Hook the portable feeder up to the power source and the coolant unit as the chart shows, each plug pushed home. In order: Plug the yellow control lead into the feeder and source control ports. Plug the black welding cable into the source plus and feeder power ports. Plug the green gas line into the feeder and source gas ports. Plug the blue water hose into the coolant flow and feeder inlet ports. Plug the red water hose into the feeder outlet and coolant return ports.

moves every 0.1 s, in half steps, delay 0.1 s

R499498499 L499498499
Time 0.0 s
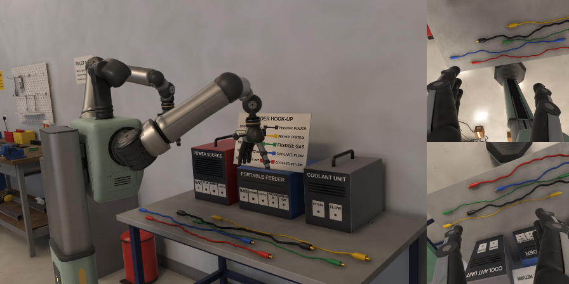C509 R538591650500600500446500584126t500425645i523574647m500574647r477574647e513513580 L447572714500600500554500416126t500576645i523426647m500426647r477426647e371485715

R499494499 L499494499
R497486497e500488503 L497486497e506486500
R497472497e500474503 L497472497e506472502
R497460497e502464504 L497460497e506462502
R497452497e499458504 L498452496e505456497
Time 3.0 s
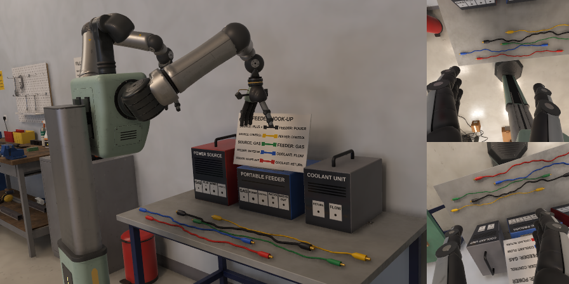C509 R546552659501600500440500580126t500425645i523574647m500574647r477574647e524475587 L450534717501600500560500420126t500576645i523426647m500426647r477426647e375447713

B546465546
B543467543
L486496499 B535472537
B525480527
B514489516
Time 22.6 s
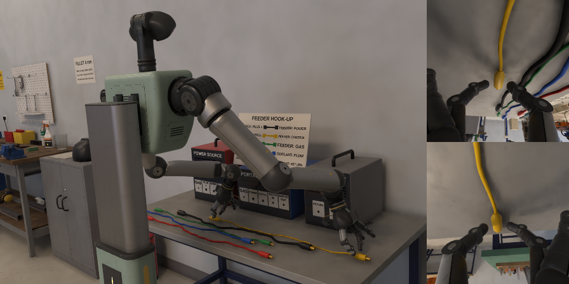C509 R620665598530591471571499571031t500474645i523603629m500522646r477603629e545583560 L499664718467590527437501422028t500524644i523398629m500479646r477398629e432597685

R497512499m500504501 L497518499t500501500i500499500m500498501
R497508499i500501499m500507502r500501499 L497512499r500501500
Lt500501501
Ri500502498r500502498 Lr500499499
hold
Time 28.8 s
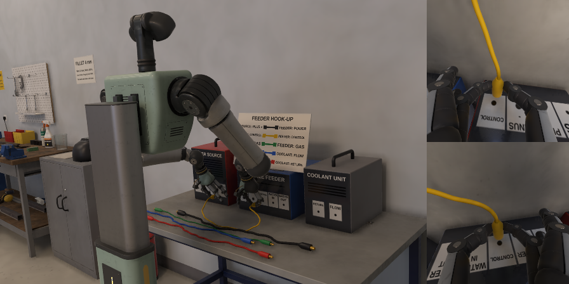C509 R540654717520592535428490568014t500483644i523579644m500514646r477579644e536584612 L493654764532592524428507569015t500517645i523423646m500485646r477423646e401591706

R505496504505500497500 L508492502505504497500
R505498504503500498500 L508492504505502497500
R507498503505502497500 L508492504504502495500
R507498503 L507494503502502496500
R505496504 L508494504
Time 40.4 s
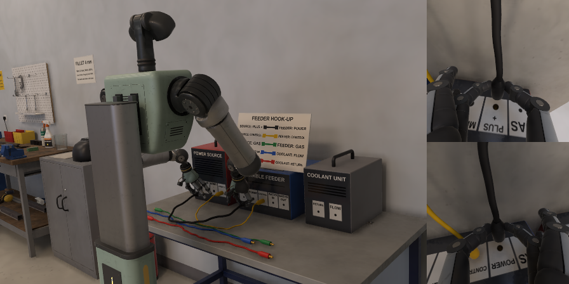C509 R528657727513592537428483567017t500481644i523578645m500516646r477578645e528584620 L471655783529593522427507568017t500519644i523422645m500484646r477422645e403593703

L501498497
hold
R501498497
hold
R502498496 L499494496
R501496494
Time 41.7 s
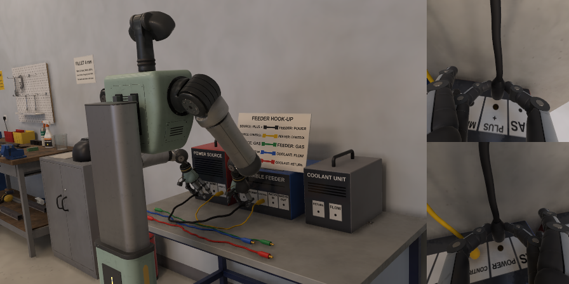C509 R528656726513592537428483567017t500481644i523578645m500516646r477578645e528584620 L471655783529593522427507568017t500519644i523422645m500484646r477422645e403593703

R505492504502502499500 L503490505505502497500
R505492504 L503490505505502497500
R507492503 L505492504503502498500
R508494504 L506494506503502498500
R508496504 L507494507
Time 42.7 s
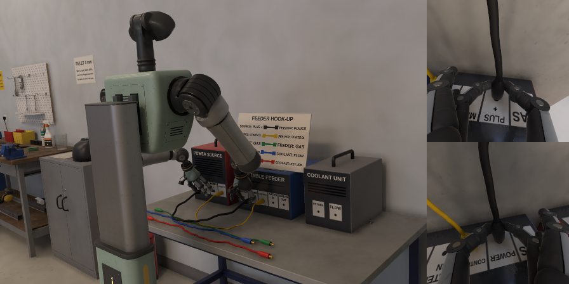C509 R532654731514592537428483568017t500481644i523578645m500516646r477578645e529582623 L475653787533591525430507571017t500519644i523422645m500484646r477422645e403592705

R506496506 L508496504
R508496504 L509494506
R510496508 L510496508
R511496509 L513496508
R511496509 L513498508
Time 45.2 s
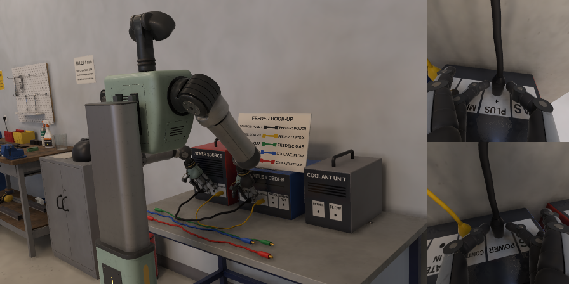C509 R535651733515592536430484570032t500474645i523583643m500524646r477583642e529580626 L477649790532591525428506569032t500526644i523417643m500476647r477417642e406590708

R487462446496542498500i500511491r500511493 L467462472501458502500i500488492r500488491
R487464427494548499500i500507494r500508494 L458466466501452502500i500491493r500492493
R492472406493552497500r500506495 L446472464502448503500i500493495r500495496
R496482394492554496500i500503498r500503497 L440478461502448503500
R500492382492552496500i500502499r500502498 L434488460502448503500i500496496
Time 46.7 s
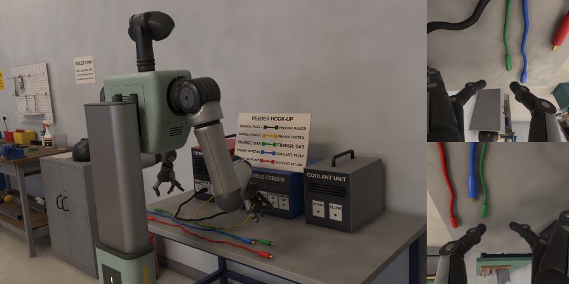C509 R540649652536592483549497587041t500470645i523603629m500529646r477595635e509603575 L428648768477591535418501443042t500531645i523400631m500471647r477398629e379598682

R509528467496526498500 L485524496501474502500
R504524481499518498500 L492520496501482502500
R502524489499512498500 L495520496500488500500
R501514494 L495512496
R501504497500502500500
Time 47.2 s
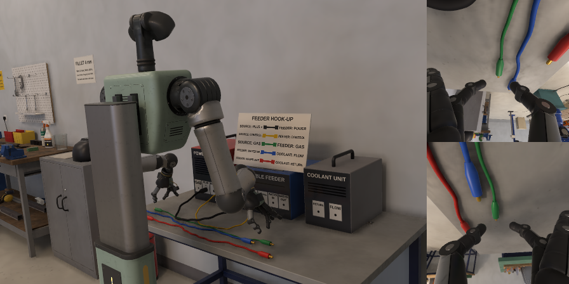C509 R542657644532591472568499574041t500470645i523603629m500529646r477595635e510603572 L424655767469590529433501426042t500531645i523400631m500471647r477398629e379597685

hold
hold
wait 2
L502498499
R499500498
L500500500
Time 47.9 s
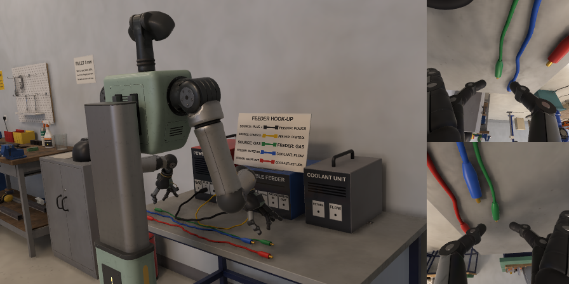C509 R542658644532591472568499573041t500470645i523603629m500529646r477595635e510603572 L424656767469591529433501426042t500531645i523400631m500471647r477398629e379597685

hold
hold
R499508498500502500500m500499500r500507494 L499508498t500499500i500498498m500501500
R496518498t500504500m500496500 L496520498t500495500m500504500
R496528498500502500500m500495500 L494532499500502500500m500505500
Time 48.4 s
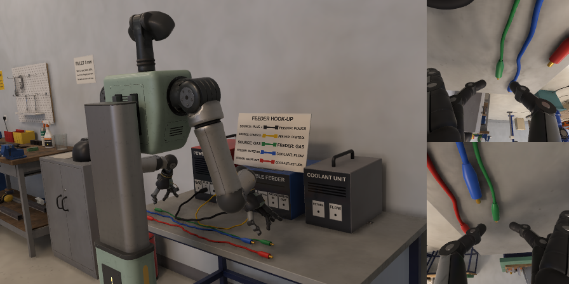C509 R542658644531591472569499573041t500470645i523603629m500529646r477596635e510602572 L424657767469591529433501426042t500531645i523400631m500471647r477398629e379597685

R498536497500504500500t500504500 L494538499502504499500t500495500i500497497m500505500
R499534498t500504500m500496500 L497536499t500495500m500505500
R499526498t500504500m500497500r500503497 L499528498t500493498i500498498m500510497
R499516498m500495499r500502498 L501518497t500499500i500497497m500501500
R499512498t500510497i500497502m500484494r500500499 L501512497t500496499m500505499
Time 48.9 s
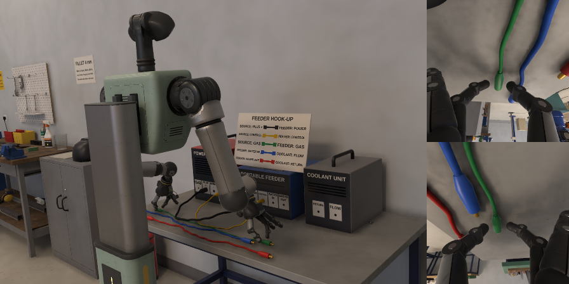C509 R541667644531590471570499571030t500475644i523603629m500523646r477600632e513602573 L423666767470591530432501427027t500524645i523401632m500479646r477398629e377596687

Rt500501500i500500499m500500501r500503497 L501506497t500501501m500497502
Rt500504499i500499500m500495499r500503497 Lm500498501
Rt500497502m500508503
Ri500502498
R501500497t500499501i500505495m500501501r500505496 Lt500499500i500496496m500502500
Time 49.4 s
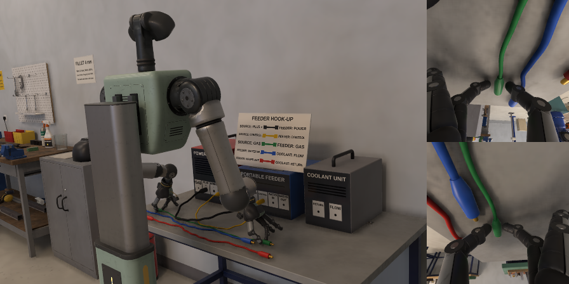C509 R541668644531591471570499571019t500479644i523597634m500516645r477598633e513602573 L423668767470591530432501427026t500523645i523402633m500479647r477398629e377596688

R502504496t500504500m500496500 L501502497t500495500m500505500
R502508496t500505500m500496500 L502504496
Rt500505500m500496500 L502504496t500495500m500505500
Rt500504500m500496500 Lt500495500m500505500
Rt500505500m500496500 Lt500495500m500505500
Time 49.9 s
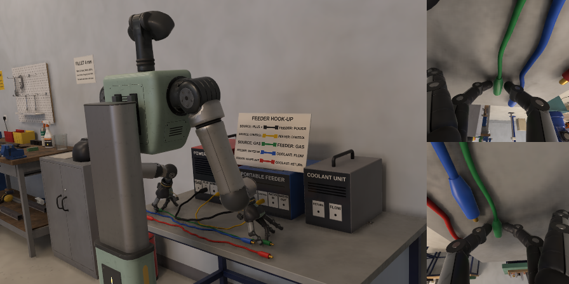C509 R541669643531591471570499571018t500481645i523598634m500516646r477601630e513602573 L423668767469590530432501427019t500520645i523402633m500484647r477398629e377596688

Rm500496500 Lt500495500m500505500
Rt500501500m500499500 Lt500497500m500501500
Rt500510496i500503497m500485493r500499500 Lt500490496i500497497m500515493r500501501
Rt500520491i500501500m500471484r500497503 Lt500480491i500499500m500528484r500504503
R502502499t500527486i500497502m500464477r500494505 L502502499t500473485i500503502m500537475r500507506
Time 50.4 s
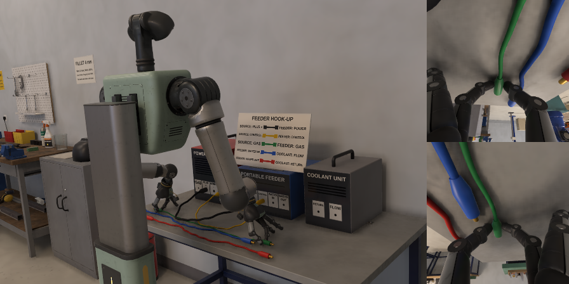C509 R541669643530591470570500571013t500482645i523597634m500512646r477601631e513602574 L423668767469590529432501427013t500518645i523402633m500488647r477398630e378596688

R499484498503498498500i500495504r500494505 L501484497t500474486i500505504m500536477r500506505
R495460496507496496500i500493505r500493505 L497460492i500506505r500506505
R485436486512494492500t500520491i500493505m500472484r500494505 L487436477t500480491i500507505m500530483r500506505
R474424476514492488500t500514494i500493504m500480490r500494504 L474426457t500486495i500506504m500522490r500507505
R460424466514492488500t500512495i500494503m500482492 L457422440t500488495i500504503m500519491
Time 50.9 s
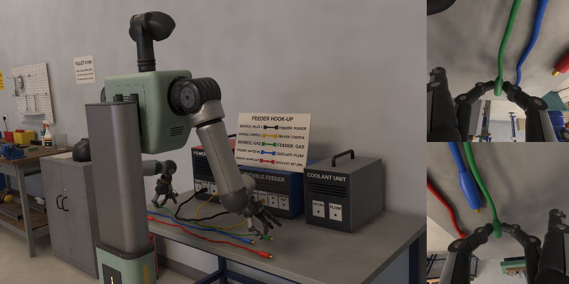C509 R541662643534591476568494573010t500484644i523591639m500511645r477592638e513602568 L422661765470591530432501427010t500516644i523408638m500488646r477406637e376596684

R455430463515492490500t500515494i500495503m500478489r500498501e498488441 L447428429t500485494i500504502m500523488
R462432475515492490500t500518492i500495503m500474486 L457432440t500482492m500527485r500502501
R481438501513492491500t500520491i500495503m500470483 L476438468498500501500t500480491i500501500m500531483
R509452549508488494500t500523489i500497501m500467480 L508452526498508501500t500477489i500503501m500534480r500502501
R533468591503482498500t500521490m500469482 L537468579497516499500t500475487i500504502m500537476r500503502
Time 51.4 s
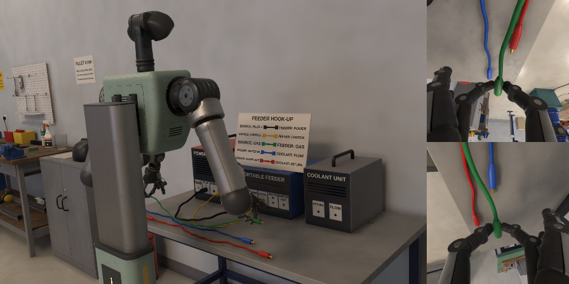C509 R531642637544589492561477576010t500484644i523582644m500512646r477584643e515598555 L411642751471591530432502427010t500516644i523415642m500488646r477412641e369598666

R534480615498472501500t500515493i500498501m500477488r500504498 L550482599497530495500t500477489i500506503m500534480r500504502
R522490618495462503500t500511496i500496502m500483492 L551492589497542492500t500483492i500506503m500526486r500504502
R506492619492458506500t500512495m500481491 L554496569497548492500t500484493m500525487r500502501
R495494614490460507500t500515494i500499500m500477489r500502498 L558496553497546492500t500481492i500503501m500529484r500503501
R491496619491462508500t500518492m500473486r500501499 L562496549499546491500t500479490m500532481
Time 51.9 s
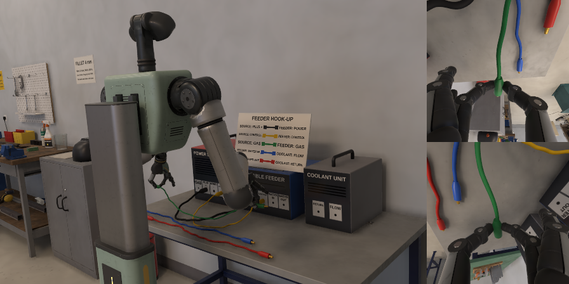C509 R538637667544590502538480590011t500484644i523578646m500512646r477587641e515601579 L424637773484592535413503451010t500516644i523421645m500488646r477417643e387601677

R491498619493462507500t500520491i500500499m500470483r500499500 L564498548499544491500m500531482
R489498619494460506500t500522489m500467480r500496502 L563500547499544491500t500482492m500527485r500503501
R483498618497456507500t500525487m500464477 L561500543499548491500t500485494i500501500m500523488r500504502
R470498605503452505500r500495502 L550498531497548492500t500488495m500519491
R457498594508450504500r500496502 L541496521497548492500t500485494m500523488r500502501
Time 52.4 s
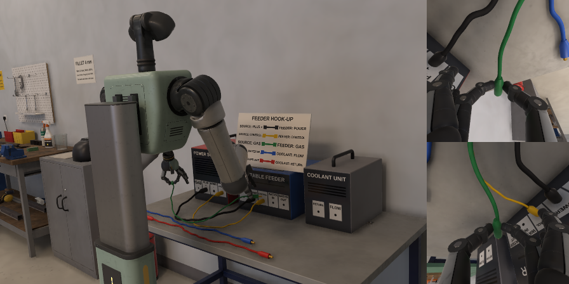C509 R534637701536593509502489599010t500484644i523577645m500512646r477584642e515596608 L441637787506593536401510492010t500516644i523423645m500488646r477421645e404601686

R452498586509450503500t500524488r500496502 L535498512499548491500t500482492i500499500m500527485
R450502582509450503500r500496502 L533502509499550491500t500479490m500531482
R452516579511450505500e525462548 L537514509496550491500t500477489m500534479r500499499
R459530571511452505500 L537526509496548491500t500475487m500537476
R475540556508456504500 L536534507497542492500
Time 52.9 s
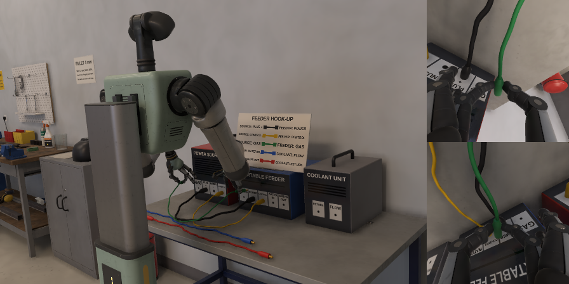C509 R521639726524592530457482589010t500484644i523577645m500512646r477578645e518587623 L452639791528593526409517538010t500516644i523423645m500488646r477423646e418596695

R489546537508460504500 L529536504498536494500
R498546518508468504500 L521536503499530496500
R504542507507478503500 L511536502499522496500
R506534501504486502500 L506528501501512497500
R503526498t500522489m500467480 L503520501499506498500
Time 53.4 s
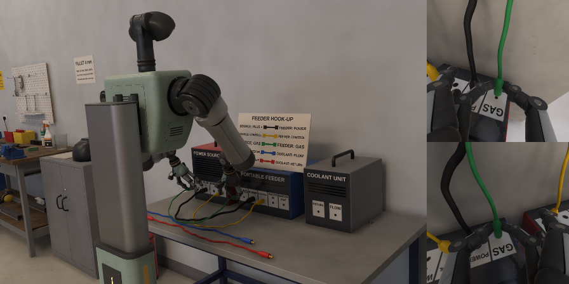C509 R518651737510591540431477569010t500484644i523577645m500512646r477578645e524581628 L460649794539591513426522564010t500516644i523423645m500488646r477422645e415591705

R501512497503498501500t500519491i500500501m500470483r500499500 L501510497500502500500t500478489m500534479
Rt500514495i500498501m500478490r500497501 Lt500484493i500502501m500526486r500502501
Rt500510496m500483492r500498501 L499498496t500490496m500518492r500503501
Ri500499500r500499500 Li500501500r500502501
Rt500511496i500501500r500501499 Lt500489496i500499500r500499500
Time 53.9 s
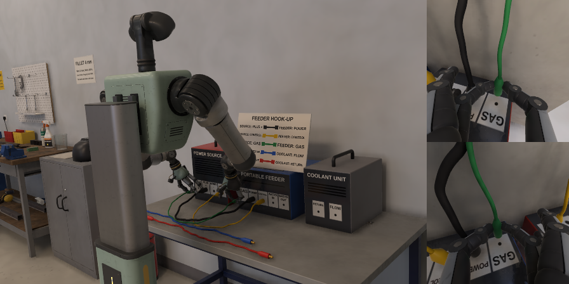C509 R518654737508590542429476566011t500484644i523576646m500512646r477576646e524581628 L460653794539591512428522566011t500516644i523424646m500488646r477424645e414591706

hold
R502498499 L502496499502500499500
R503496501503500498500 L504494502504502495500
R502494503504502495500 L503492505506504494500
R504496502 L503492505507504496500i500499499
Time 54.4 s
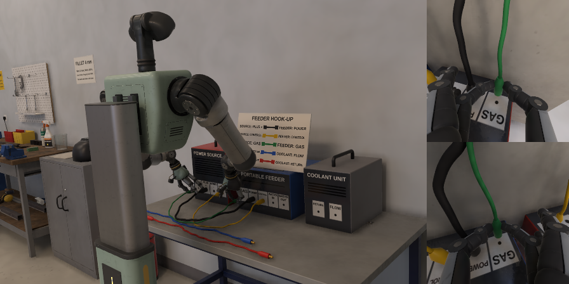C509 R518654738509590543429475566011t500483644i523577646m500512646r477577645e524581628 L461652795542590513429523567011t500517644i523423646m500488646r477423645e413591706

R505496504503502498500 L506494506507502496500
R506496506503500498500 L506496506504502495500
R506496506503500498500 L506496506504502495500
R507496503503502498500 L506494506503502498500
R507498503 L506496506
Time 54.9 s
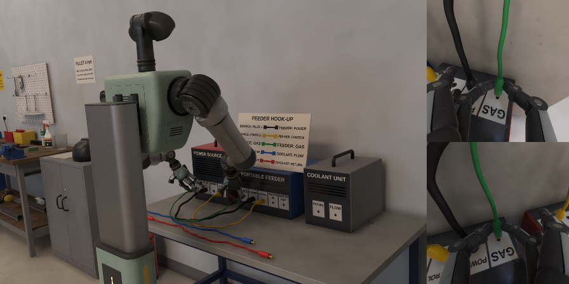C509 R520654740512589545429476566011t500483644i523577646m500512646r477577645e525581628 L463652797546588516432522570011t500517644i523422645m500488646r477423645e412590707

R506498506 L507496507502500499500
R506496506 L508496504
R508498504 L508496504
R508498504 L508496504
R508496504 L508496504
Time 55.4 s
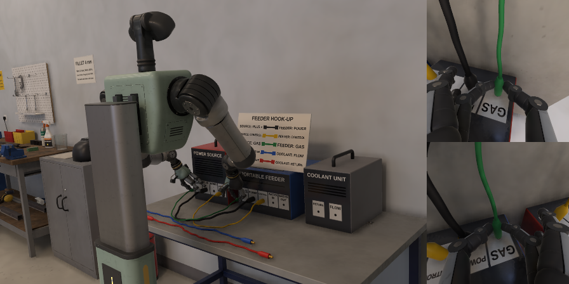C509 R522654742512588545430476567011t500483644i523577646m500512646r477577645e524579630 L465652799546587517432522570011t500517644i523422645m500488646r477423645e413589709

R510496508t500513495i500501499m500480491r500501500 L510496508t500486495m500521490
R513498508t500516493m500476488 L513496508t500484493m500524487
R513498508t500519492m500473485 L513496508t500481492m500528485
R511498509t500521490m500469482 L513496508t500479490m500532481
R514498510t500523488m500466479 L514494510t500476488m500535478
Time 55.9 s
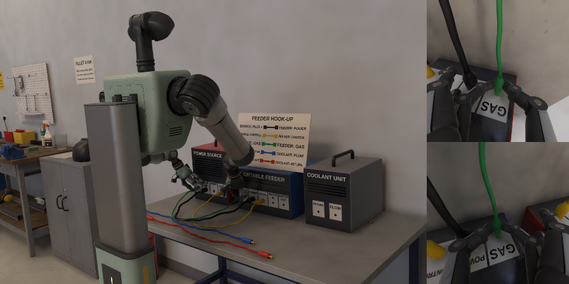C509 R523654743512588545429476567011t500484644i523577645m500512646r477578645e524578632 L466652801546587517432522570010t500517644i523422645m500488646r477423645e413587711

R515498512t500525487m500464477 L515496512t500475487m500537476
R517498515 L517496515
R520498515t500524488 L518496517t500476488
R520496515 L516496513
hold
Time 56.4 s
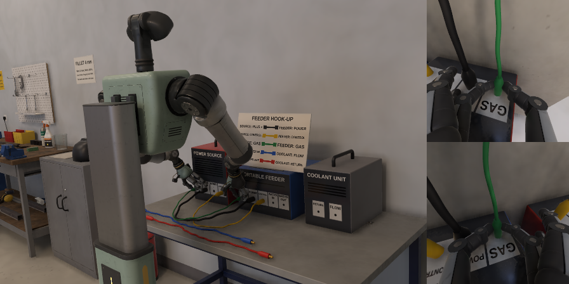C509 R524654744512589545429476566010t500484644i523578645m500512645r477578645e523576634 L467652802545588516432522570010t500516644i523422645m500488646r477423645e414585713

hold
R506498506500500500500t500516493m500475487 L508496504502500499500t500484493m500526487
R499498498t500504499m500493498 L501496497t500496499m500507498
R499498498500500500500t500499500m500500501 L501496497t500501500m500500501
Rm500501500 Lm500499500
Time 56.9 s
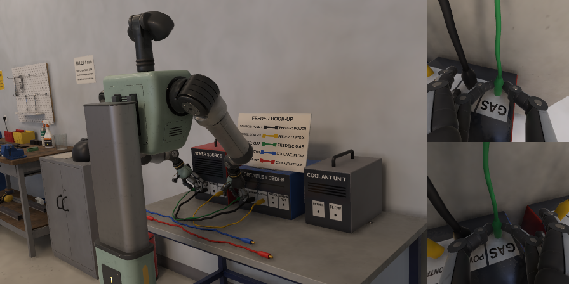C509 R524654744512589544429476567012t500483644i523578645m500512646r477578645e523576634 L467652802545588516432522570012t500517644i523422645m500487646r477423645e414586713

Lt500500499
R499494496t500500499m500500499 L499492496t500500499m500500499
R495478489500504500500t500497500i500502499m500503500r500502499 L493476490500498500500t500503500m500497499
R490460482498510501500t500491500i500511495m500510500r500511494 L490460485498492501500t500508500i500490495m500490499r500490495
R487454470497522499500t500487500i500514492m500514500r500514492 L481454479499478503500t500512501i500486492m500487500r500484491
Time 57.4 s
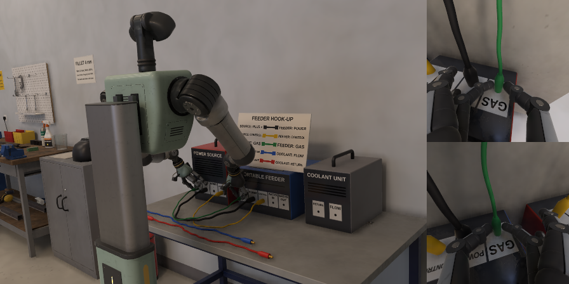C509 R524651744513589544431476568017t500481644i523579644m500515646r477579645e524577633 L466649802545588517431522569017t500519644i523422645m500485646r477422645e414587712

R485456457494534499500t500489501i500516490r500514492 L472456473499466506500t500512501i500486492m500488501r500481488
R485462438492544498500t500494501i500513491r500512492 L460462466500458507500t500507501i500487491
R483468422492550498500i500511492r500509493 L450466462501452509500i500489492r500490492
R484476402490552500500r500508494 L436476456500450510500i500491493r500493495
R487484388490552500500i500504497m500501501 L428482454500450507500
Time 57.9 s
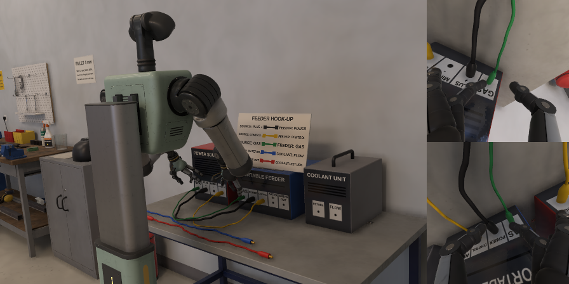C509 R520641728527591531460481590041t500469645i523600632m500528646r477597633e521585624 L455639794532590531410518540041t500531645i523402633m500472647r477401632e415596696

R491494376489552498500r500504497 L420490453500450507500
R495500371491550497500i500501499 L414498452500450510500
R499506370491548497500 L410506452500450510500
R503512372492546498500 L408510454501450509500
R505518371494546499500i500503498 L409516458501450509500
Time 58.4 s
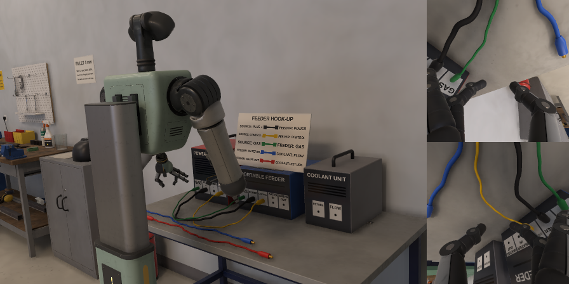C509 R519640694537592509504488599042t500469645i523601631m500529647r477602629e513598605 L432639782508592539401512493042t500531645i523398630m500472647r477398629e403603678

R507524372496544498500 L411522461501450509500
R511530374498544497500i500502498 L416528465501450509500
R515534379498546497500 L424532470501450509500
R512536400496544498500 L441532477501454509500
R511536423494540499500 L456532484500460507500
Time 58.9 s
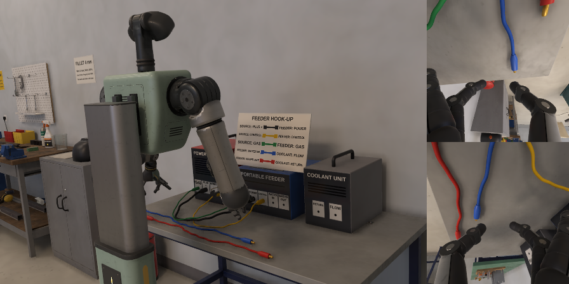C509 R522648661539592491544490589042t500469645i523603629m500529647r477602629e513602580 L409647772483591537414505449042t500531645i523398630m500472647r477398629e378600671

R508534448496534501500 L471528489499470506500
R506530467496526501500 L483524492501476504500
R503526479496518501500 L489520495499482503500
R501520487497510499500 L492518496499490503500
R501512494500504500500 L498510497500496500500
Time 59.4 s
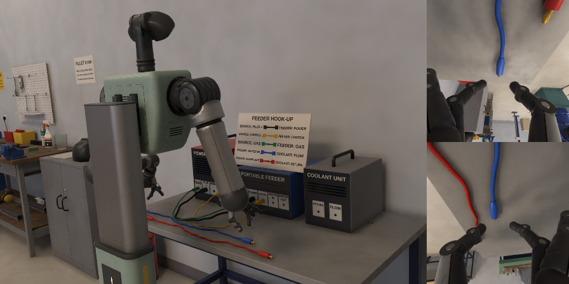C509 R523656650535591478565493575042t500469645i523603629m500529647r477602629e512602573 L402655771471591530429501429042t500531645i523398630m500472647r477398629e371597675

hold
hold
hold
R499508498497504502500t500502500m500497500 L501508497t500498500m500502500
R497520499493506504500t500505500m500494500 L501520497501502502500t500495500m500505500
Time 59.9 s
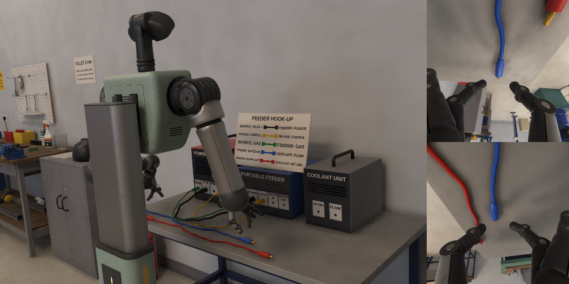C509 R523657650535591478566493575042t500469645i523603629m500529647r477602629e513602573 L402656770471591530430501429042t500531645i523398630m500472647r477398629e371597676

R497530499493506504500t500505500 L499532498t500495500m500505500
R499536498494506502500t500505500m500496500 L498540497t500495500m500505500
R499534498t500506498i500499501m500490497r500499501 L498538497t500494498i500501501m500510497r500501501
R499528498t500501500i500500501m500499500r500500499 L499528498t500499500i500499499m500501500r500500499
R499520496501500502500t500501500 L501518497t500499500
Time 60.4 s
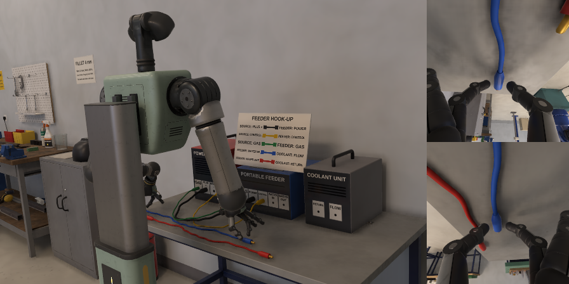C509 R523666651531590471570499572026t500476644i523602629m500519646r477602630e511603578 L402666771470591531429501429026t500524644i523398630m500481646r477398630e369596678

R499514496r500501499 L501512497r500499499
L501506497
Ri500501499
hold
hold
R502502496t500503500m500496500 L499500496t500497500m500504500
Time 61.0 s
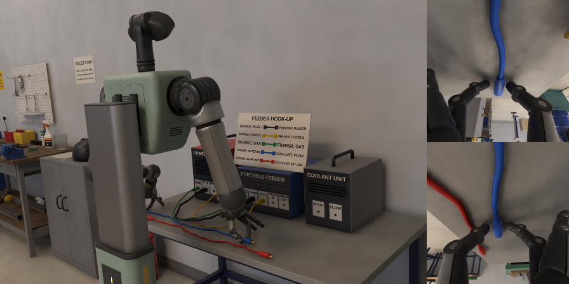C509 R523668650531591471570499572029t500476645i523601630m500522647r477603629e511603578 L402668771471591531429501429029t500524645i523397629m500478647r477397629e370596679

R502506496t500504500m500494500 Lt500496500m500505500
Rt500504500 L499500496t500496500m500505500
Rt500504500m500494499 Lt500496500m500505500
Rt500504500m500494500 Lt500496500m500505500
Rt500504500m500495500 L501500497t500496500m500505500
